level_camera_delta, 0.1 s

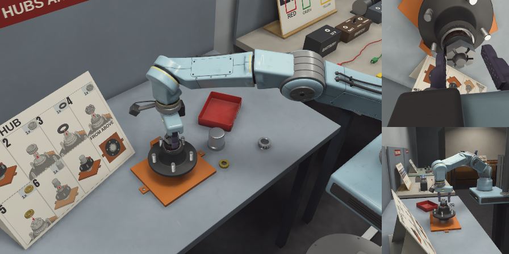R -60 737 758, 0 100 -1, 28 -1 -96, 50. Base. Camera 1755, 0 69 72, 100 0 0

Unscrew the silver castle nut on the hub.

R503500498500511500500 B500500500
